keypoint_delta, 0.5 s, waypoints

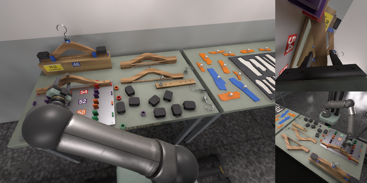R -436 531 488, -17 0 99, -50 -86 -8, 55. Base. Camera 627, 0 79 62, 100 0 0

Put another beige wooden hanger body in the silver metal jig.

R513487463505509498502510504
